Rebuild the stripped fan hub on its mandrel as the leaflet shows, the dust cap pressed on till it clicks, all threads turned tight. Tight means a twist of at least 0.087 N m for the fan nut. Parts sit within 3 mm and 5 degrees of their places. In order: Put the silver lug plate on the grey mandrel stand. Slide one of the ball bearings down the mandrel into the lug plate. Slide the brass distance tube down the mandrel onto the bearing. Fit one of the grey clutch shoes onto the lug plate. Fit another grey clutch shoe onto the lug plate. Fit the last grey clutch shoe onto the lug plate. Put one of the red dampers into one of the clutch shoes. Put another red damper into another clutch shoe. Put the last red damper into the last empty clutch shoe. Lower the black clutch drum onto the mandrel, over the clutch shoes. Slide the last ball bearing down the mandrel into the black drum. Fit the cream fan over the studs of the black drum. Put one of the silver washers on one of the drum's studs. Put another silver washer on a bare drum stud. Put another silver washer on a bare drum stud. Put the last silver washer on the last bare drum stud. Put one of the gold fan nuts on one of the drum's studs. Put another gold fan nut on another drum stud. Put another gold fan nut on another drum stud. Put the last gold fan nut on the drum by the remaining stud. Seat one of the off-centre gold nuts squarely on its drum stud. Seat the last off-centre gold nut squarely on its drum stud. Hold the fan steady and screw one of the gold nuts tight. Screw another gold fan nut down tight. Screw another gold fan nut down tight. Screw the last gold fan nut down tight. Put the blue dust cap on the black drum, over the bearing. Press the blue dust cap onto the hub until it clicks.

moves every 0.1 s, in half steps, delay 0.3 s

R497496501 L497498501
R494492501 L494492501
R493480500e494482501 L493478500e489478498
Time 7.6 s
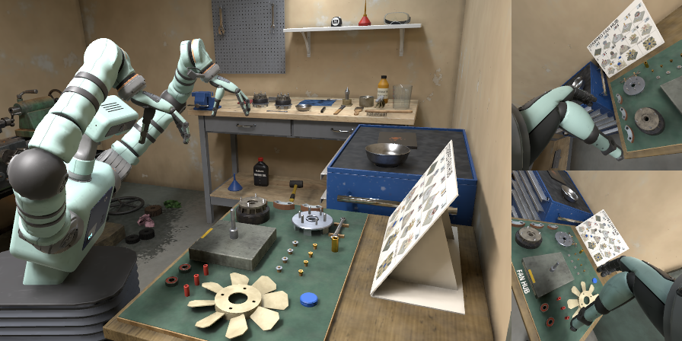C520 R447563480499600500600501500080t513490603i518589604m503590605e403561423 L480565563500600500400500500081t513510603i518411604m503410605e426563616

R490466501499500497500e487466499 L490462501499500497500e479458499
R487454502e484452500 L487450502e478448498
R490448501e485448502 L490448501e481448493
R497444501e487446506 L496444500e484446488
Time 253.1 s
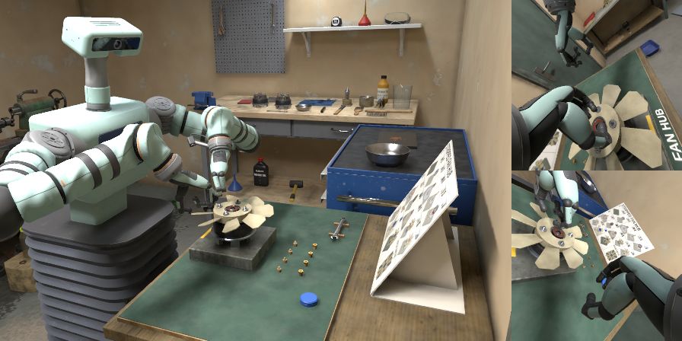C520 R465602464500600500598500521014t514520591i514558592m506536562e390573409 L473608506500600501487499599015t514480591i514442592m505463562e491594593

Lt500505506i500493508m499499510
Lt500516513i501481513m499489529
Lt501525513i504474510m499463540
Lt501525506i504479504m501451531
Lt498516500i504491500m501463514
Lt498508498i503496499m501479501
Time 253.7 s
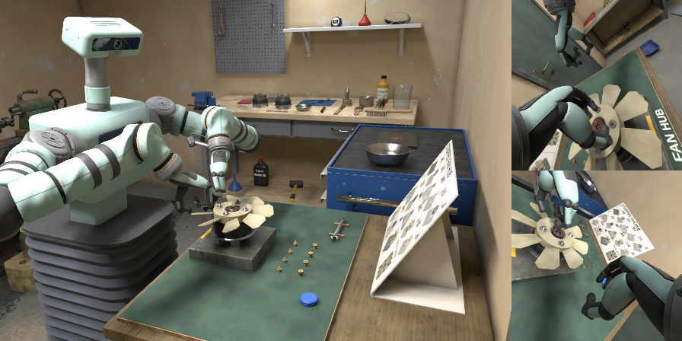C520 R465602464500600500598500521014t514520591i514558592m506536562e390573409 L473608506500600501487499599024t515485597i514433601m504463574e491594593

Lm501490500
hold
hold
Lm500499500
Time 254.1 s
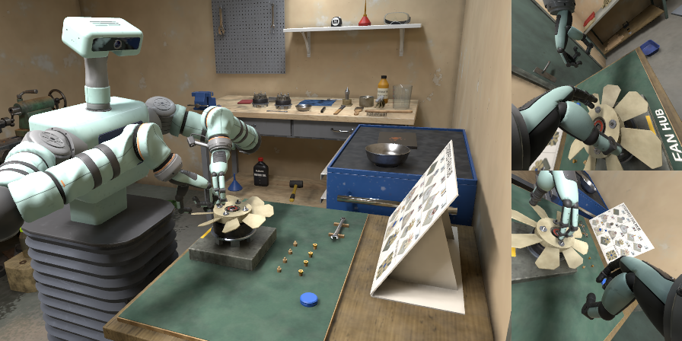C520 R465602464500600500598500521014t514520591i514558592m506536562e390573409 L473608506500600501487499599081t514509604i519413605m505417605e491594593

hold
L507492500t499490502i500508501m500505500
L527480498500496500500t499484502i500513501m500510500
L551478496500492500500t500484501i500514501m500511500
L579492494498490499500t500489500i500511500m500511500e499504502
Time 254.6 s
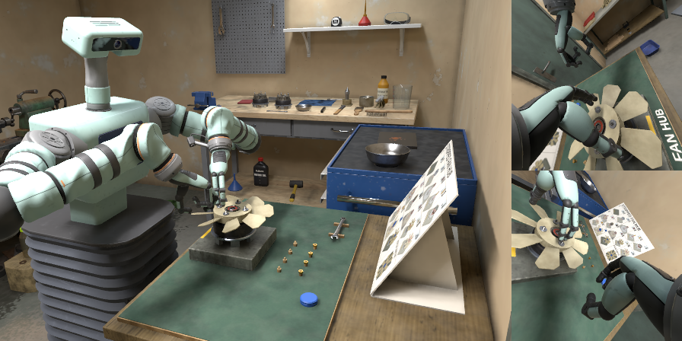C520 R465602464500600500598500521014t514520591i514558592m506536562e390573409 L473608506500600501487499599081t513510603i520411604m506411606e491594593

L599504492498488499500t500491500i500511500m500512500e496516500
L603508493500488500500t500489500i500510500m500512500e497512493
L603508493500488500500t500486500i500511500m500512500
L604508491499486497500i500512500m500512500
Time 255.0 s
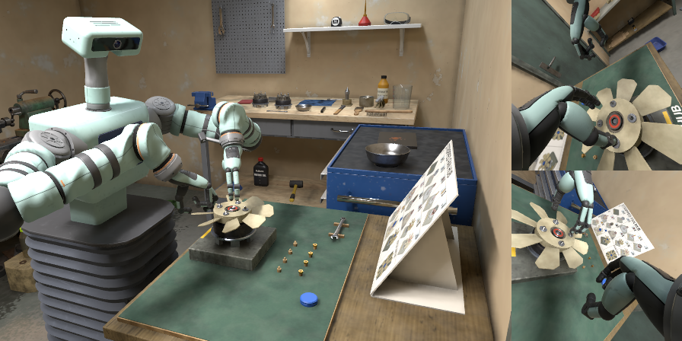C520 R465602464500600500598500521014t514520591i514558592m506536562e390573409 L485606505500600501482499598057t513494605i520426606m506422605e492593593

L604510491499486497500t500496500i500506500m500512500
L601512492499486497500t500496500i500505500m500506500
L596524493499488497500t500499499i500502499m500501499
L586546494498490496500t500493499i500505499m500501499
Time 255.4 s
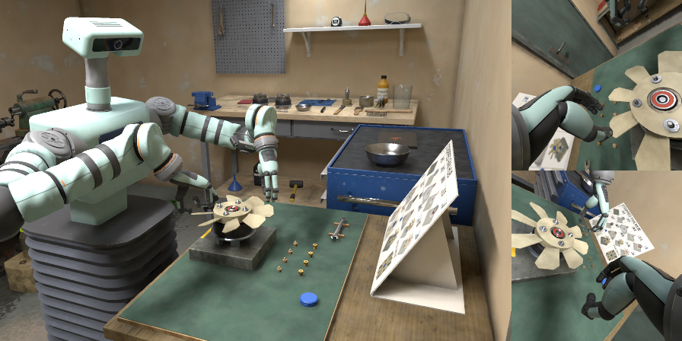C520 R465602464500600500598500521014t514520591i514558592m506536562e390573409 L508608502499600501473499596030t513481605i520440606m506437606e492593591

L566568496498490496500t500499500i500501500
L539588498t500496500i500502500m500503500
L519590500500496496500t501495498i500502499m500504499
L506574501t500501500i500499500m500501500
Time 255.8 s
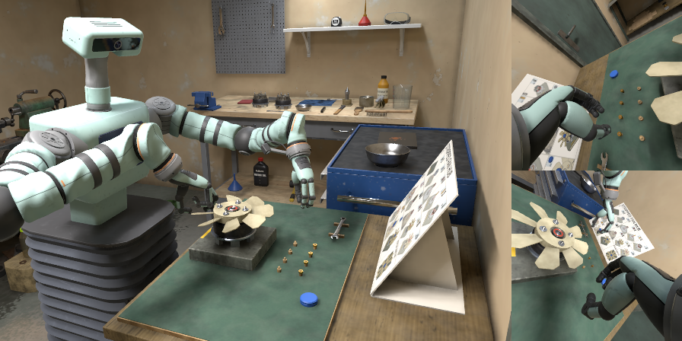C520 R465602464500600500598500521014t514520591i514558592m506536562e390573409 L530615500498600500465499594021t513477604i520445605m506443605e491593584

L499550502
L496524502
L498506503500500500500m500499501
hold
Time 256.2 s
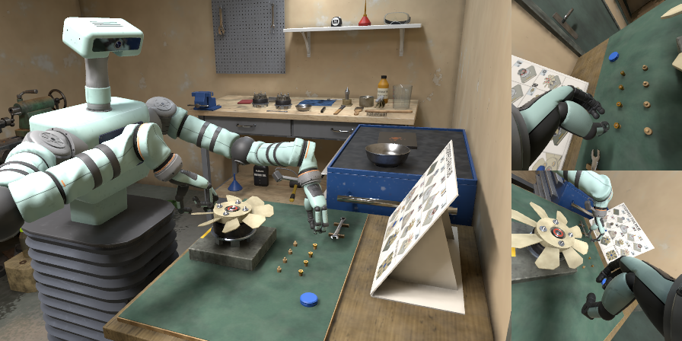C520 R465602464500600500598500521014t514520591i514558592m506536562e390573409 L536633500500600501462499592014t513473603i520447605m506446604e488601581

hold
L496512502
L493526503
L495528504
